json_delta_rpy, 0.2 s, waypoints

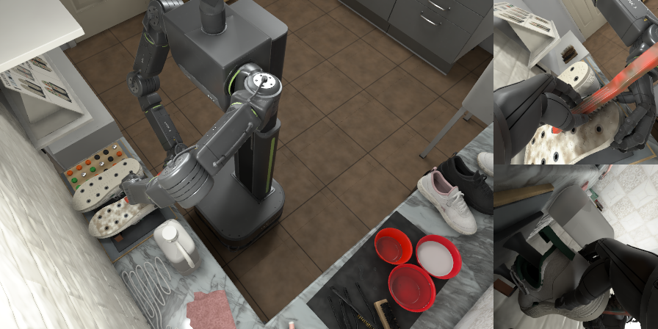R 416 31 124, 100 -4 7, 4 100 0, 65, tips 13 -3 104, 18 72 105, 4 77 105, -10 77 102, -23 76 91. L 432 18 199, -6 0 -100, -4 100 1, 14, tips 14 -26 105, 20 -52 105, 6 -53 105, -9 -36 47, -18 -35 43. Base. Camera 498 633 1271, -33 -37 -87, -75 66 0

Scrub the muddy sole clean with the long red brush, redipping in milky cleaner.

{"right": {"position": {"x": 0.8, "y": -0.5, "z": 0.2}, "rotation": {"roll": -0.3, "pitch": 0.4, "yaw": -0.4}, "grip": 0.62, "thumb": {"thumb_x": -4.3, "thumb_y": 37.6, "thumb_z": -3.7}, "index": {"index_x": -1.4, "index_y": -18.4, "index_z": -1.9}, "middle": {"middle_x": -0.5, "middle_y": -9.1, "middle_z": -0.4}, "ring": {"ring_x": 0.5, "ring_y": -5.6, "ring_z": 0.2}, "little": {"little_x": -0.3, "little_y": -1.3, "little_z": 0.1}}, "left": {"position": {"x": -29.3, "y": 1.8, "z": 0.4}, "rotation": {"roll": -0.2, "pitch": -0.1, "yaw": 0.3}, "grip": 0.00, "thumb": {"thumb_x": 1.0, "thumb_y": -24.1, "thumb_z": -10.2}, "index": {"index_x": -2.5, "index_y": 12.1, "index_z": -4.8}, "middle": {"middle_x": -0.9, "middle_y": 11.8, "middle_z": -5.0}, "ring": {"ring_x": 0.7, "ring_y": 1.5, "ring_z": 0.4}, "little": {"little_x": 0.6, "little_y": 0.9, "little_z": 0.9}}, "base": {"forward": 0.0, "left": -0.3, "turn_left": 0.0}}
